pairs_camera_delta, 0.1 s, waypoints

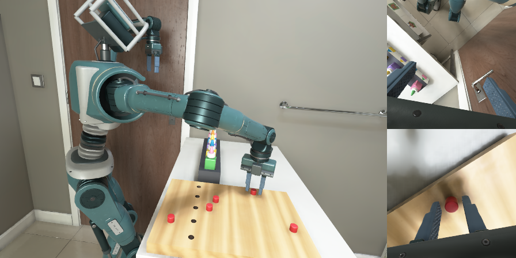R 220 218 790, -7 95 29, 90 19 -39, 35. L -205 -299 1091, -7 95 29, -47 -29 84, 110. Base. Camera 479, 7 -95 -29

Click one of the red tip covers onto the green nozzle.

R: position x=-1 y=+4 z=+1 rotation rx=+0.1 ry=+0.3 rz=+0.0 | L: position x=+0 y=+0 z=+1 rotation rx=+0.2 ry=+0.0 rz=+0.1 | base forward=+0 left=+0 turn_left=+0.0
